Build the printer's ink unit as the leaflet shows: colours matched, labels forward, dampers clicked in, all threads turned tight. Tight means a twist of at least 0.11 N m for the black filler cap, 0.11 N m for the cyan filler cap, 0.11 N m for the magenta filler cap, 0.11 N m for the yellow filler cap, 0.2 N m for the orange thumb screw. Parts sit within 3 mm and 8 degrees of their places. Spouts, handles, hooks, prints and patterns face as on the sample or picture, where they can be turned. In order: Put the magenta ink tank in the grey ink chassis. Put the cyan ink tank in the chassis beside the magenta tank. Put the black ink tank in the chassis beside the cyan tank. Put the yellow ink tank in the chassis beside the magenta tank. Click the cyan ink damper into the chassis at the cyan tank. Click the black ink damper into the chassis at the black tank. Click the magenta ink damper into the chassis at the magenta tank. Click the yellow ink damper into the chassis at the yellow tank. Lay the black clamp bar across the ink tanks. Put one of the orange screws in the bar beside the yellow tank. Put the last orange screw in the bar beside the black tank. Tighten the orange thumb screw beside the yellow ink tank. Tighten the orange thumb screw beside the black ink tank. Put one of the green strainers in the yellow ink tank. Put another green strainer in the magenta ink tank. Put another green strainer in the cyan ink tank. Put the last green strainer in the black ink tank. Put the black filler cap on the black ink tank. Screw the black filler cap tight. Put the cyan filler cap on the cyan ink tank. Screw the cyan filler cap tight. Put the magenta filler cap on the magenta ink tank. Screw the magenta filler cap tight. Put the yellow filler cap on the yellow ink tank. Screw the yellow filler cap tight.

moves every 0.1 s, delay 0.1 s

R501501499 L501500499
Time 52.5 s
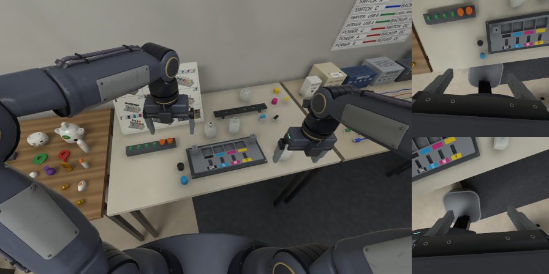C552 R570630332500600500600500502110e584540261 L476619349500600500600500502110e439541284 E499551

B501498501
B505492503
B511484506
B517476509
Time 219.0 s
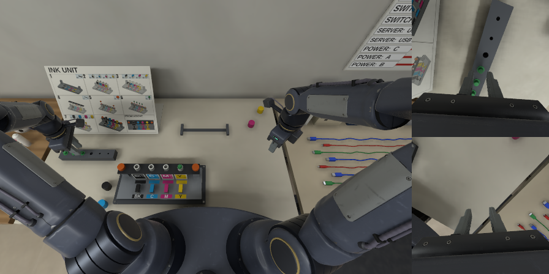C558 R562651337500600500572500569035e573540281 L370678346500600500522500402025e398566297 E500557

hold
hold
hold
L501505499
L501511499
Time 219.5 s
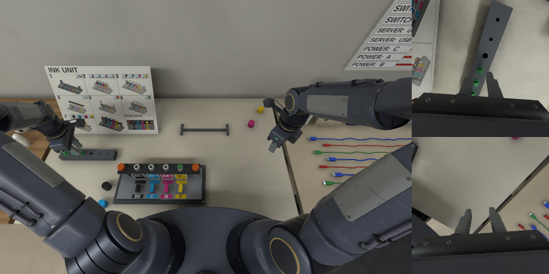C558 R562651337500600500572500569035e573540281 L370678346500600500522500402025e398566297 E500557

L501515499
L500513499
L500508499
hold
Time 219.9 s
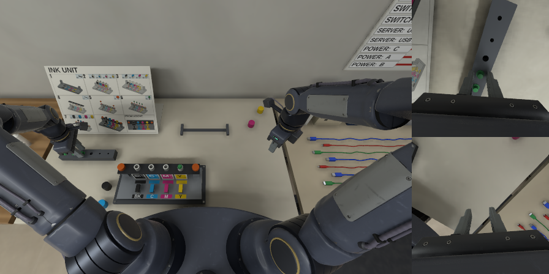C558 R562651337500600500572500569035e573540281 L370683346500600500522500402025e397569298 E500557

hold
L501500499501500500475
hold
hold
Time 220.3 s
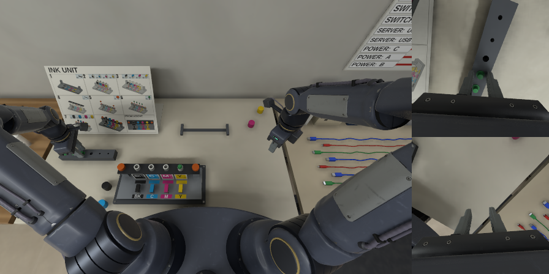C558 R562651337500600500572500569035e573540281 L370683346500600500522500402025e396569298 E500557

hold
hold
hold
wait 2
L500493499
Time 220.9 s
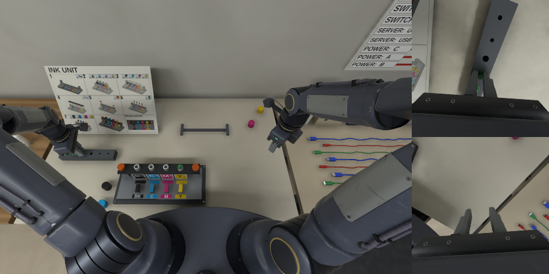C558 R562651337500600500572500569035e573540281 L370683346500600500522500402010e396569298 E500557

L501484499
L506470499500501500500
L513462496500503500500
L528463492500505500500
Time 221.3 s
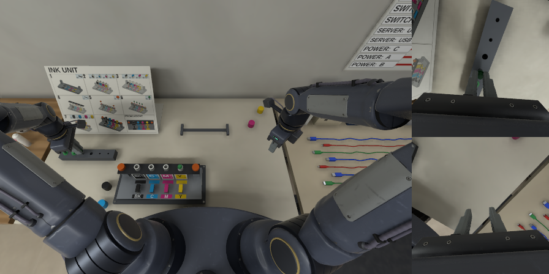C558 R562651337500600500572500569035e573540281 L372675346500600500521500402010e400562294 E500557

L543470489499507500500
L553478487499508500500
L554483486500508500500
L555486486500507499500
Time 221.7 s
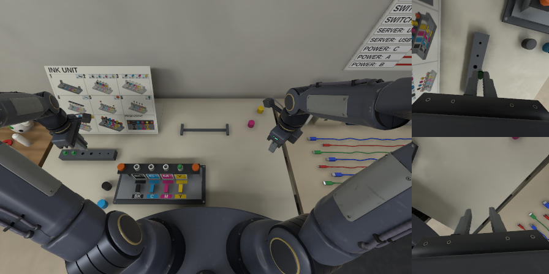C558 R562651337500600500572500569035e573540281 L389663342500600500511500401010e409551286 E500557

L555488486500507499500
L557490485500508500500
L557491485500508500500
L556492486500507500500
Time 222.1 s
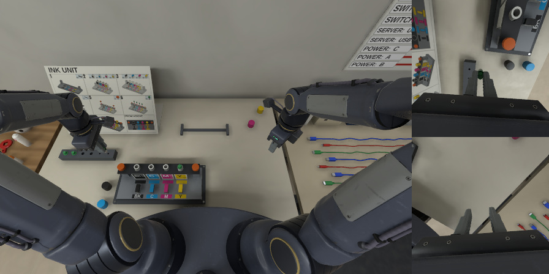C558 R562651337500600500572500569035e573540281 L412658336499600501500501400010e416545279 E500557

L556494486499507499500
L557496485499507499500
L556497485500508500500
L558499485500508500500
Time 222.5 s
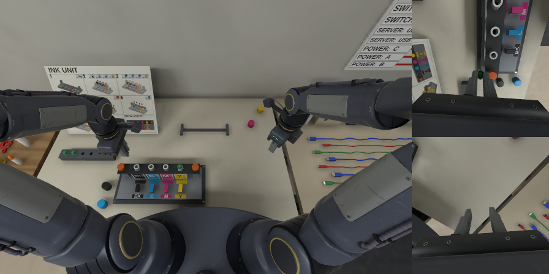C558 R562651337500600500572500569035e573540281 L435655331500600500490500401010e420542277 E500557

L557501486500508499500
L551505487500507499500
L542509489500506499500
L530512492500504499500
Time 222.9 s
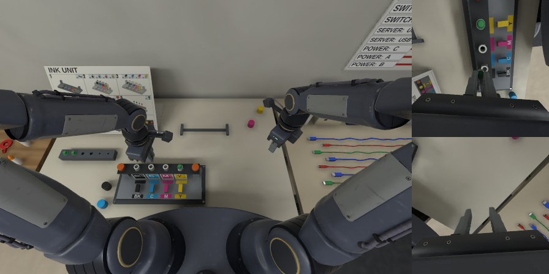C558 R562651337500600500572500569035e572540281 L457656326500600500479500402010e424542283 E500557

L518513495500503500500
L507509497
hold
hold
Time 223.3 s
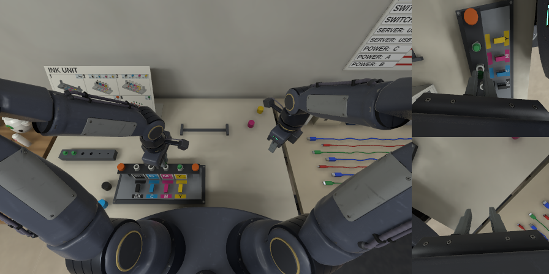C558 R562651337500600500572500569035e572540281 L464660324500600500475500403010e427543288 E500557

hold
hold
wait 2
L499502500
hold
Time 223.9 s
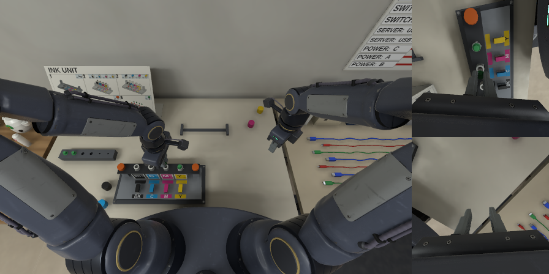C558 R562651337500600500572500569035e572540281 L464660324500600500476500403010e427543288 E500557

hold
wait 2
L500503499
L500505499
L500506498
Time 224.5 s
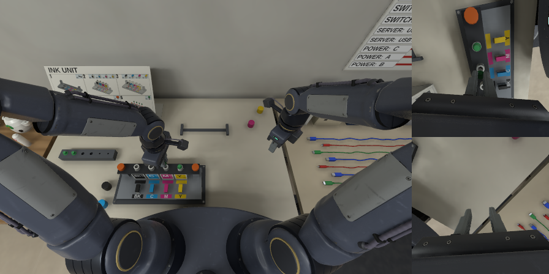C558 R562651337500600500572500569035e572540281 L463661324500600500476500403010e427544289 E500557

L500507498
L500507499
L500507499
L500507499
